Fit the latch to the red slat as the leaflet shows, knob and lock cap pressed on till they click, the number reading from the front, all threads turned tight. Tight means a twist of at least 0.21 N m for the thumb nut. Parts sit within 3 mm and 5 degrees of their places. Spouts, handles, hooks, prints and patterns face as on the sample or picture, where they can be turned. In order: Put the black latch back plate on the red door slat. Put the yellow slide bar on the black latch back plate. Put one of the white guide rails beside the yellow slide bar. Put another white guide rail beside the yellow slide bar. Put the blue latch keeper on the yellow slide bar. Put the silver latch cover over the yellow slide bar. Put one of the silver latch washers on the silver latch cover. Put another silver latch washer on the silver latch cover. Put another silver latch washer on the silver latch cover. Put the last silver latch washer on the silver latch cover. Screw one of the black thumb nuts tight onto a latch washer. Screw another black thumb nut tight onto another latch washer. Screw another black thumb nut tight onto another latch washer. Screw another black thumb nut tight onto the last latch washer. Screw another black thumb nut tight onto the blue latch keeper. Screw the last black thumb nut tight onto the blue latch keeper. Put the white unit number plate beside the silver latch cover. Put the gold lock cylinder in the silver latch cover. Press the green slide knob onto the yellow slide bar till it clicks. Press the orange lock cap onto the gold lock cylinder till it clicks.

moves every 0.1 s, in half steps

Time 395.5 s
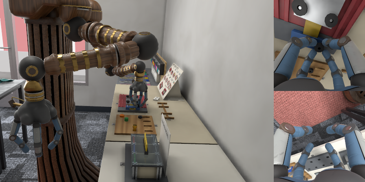C517 R419611433500600500592500538060t500460679i540500679m500540679r460500679e507522481 L507646654500600500538500593029t500525679i524500679m500475679r475500679e446601735

L500500502498538500500t500495500i501500500m500501500r506500500
L498500501500568500500t500497498i494500497m500506497r504500498
L498500501500592500500t500493495i485501493m501514492r511500493e557436545
L498500501500602502500t500488492i478501488m501521488r518499488
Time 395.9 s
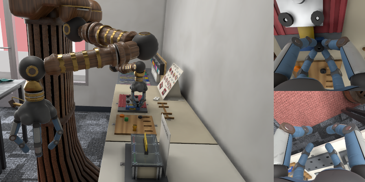C517 R419611433500600500592500538060t500460679i540500679m500540679r460500679e507522481 L507646654500600500577500564025t500522679i522500679m499477679r477501679e455591743

L500498502498606501500t500486492i478501488m501522488r520499488
L499498504498606500500t500487493r519499489e559420536
L497496503498606500500
L498496501498606500500m502521489r519498490e559422521
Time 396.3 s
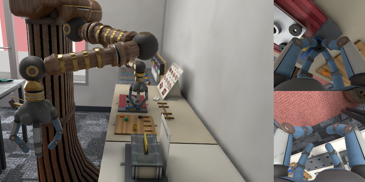C517 R419611433500600500592500538060t500460679i540500679m500540679r460500679e507522481 L507646654500600500599500488024t500522678i521500678m499478678r478501678e469574751

L500498502498604500500i480501489
L498496501498604501500
L498496501500606502500e555424502
L498498501500606500500
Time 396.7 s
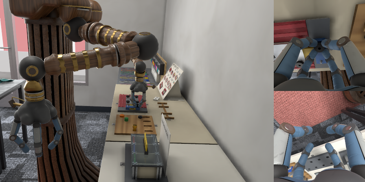C517 R419611433500600500592500538060t500460679i540500679m500540679r460500679e507522481 L507646654499600501560501420024t500522678i521500678m499478679r478501678e482557753

L497496503498604500500
L497496503498604501500
L497498503500606502500e545430487
L497496503500606500500
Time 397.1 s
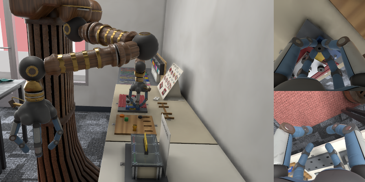C517 R419611433500600500592500538060t500460679i540500679m500540679r460500679e507522481 L507646654499600501484501401024t500522678i521500678m499478679r478501678e493540750

L497496503500604500500m503520488r519497489
L499498504500604502500
L499496504500606502500
L499496504500606500500
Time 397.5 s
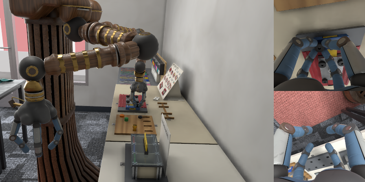C517 R419611433500600500592500538060t500460679i540500679m500540679r460500679e507522481 L507646654500600501418501443024t500522678i522501678m500478678r478501678e503524743

L499496504500604500500e534436463
L499496504500604502500
L499496504500606502500
L499496504500606500500
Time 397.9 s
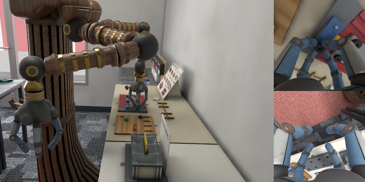C517 R419611433500600500592500538060t500460679i540500679m500540679r460500679e507522481 L507646654500600500402500520024t500522678i522501679m500478678r478500678e510510734

L499496504500604498500
L499496504500604500500
L499496504502606500500
L499496504502606500500
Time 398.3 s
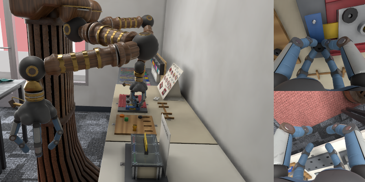C517 R419611433500600500592500538060t500460679i540500679m500540679r460500679e507522481 L507646654501600500447500585024t500522678i522501679m501478679r478500678e516497722

L499496504500598500500
L499496504500560500500
L499496504500520498500
hold
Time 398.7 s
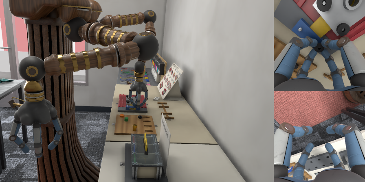C517 R419611433500600500592500538060t500460679i540500679m500540679r460500679e507522481 L507646654500600500492500600024t500522678i522501679m501478679r478500678e519491712

hold
L500496502500496500500t500490495i484500492m501516492r514499493e499502504
L500494502500494500500t500497499i494500498m500506498r505500498e496508517
L500494502500492500500t500501500i501500500m500499500r499500500e494512525
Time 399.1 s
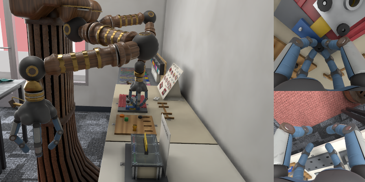C517 R419611433500600500592500538060t500460679i540500679m500540679r460500679e507522481 L507646654500600500490501599025t500522678i522501679m501477679r478499678e518492714

L500496502500490498500t500501500r499500500e494516525
L498498501500478498500t500502499i501500499m500499499r498500499
L498498501500462500500t500502500i501500499m500498500r497500500e497512514
L498498501500434500500t500504500i503500499m500496500r496500500
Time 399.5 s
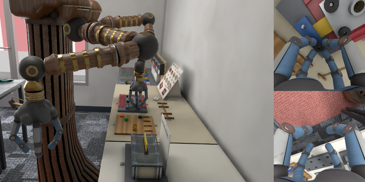C517 R419611433500600500592500538060t500460679i540500679m500540679r460500679e507522481 L507646654501600500473500596030t500524678i525501679m501475679r476499678e517495719

L498500501500408500500t500502500r497500500
L495502503500398500500t500502500i503500500
L497500503500396500500t500501500i502499500r498500500
L498500501500396498500t500502500m499499499
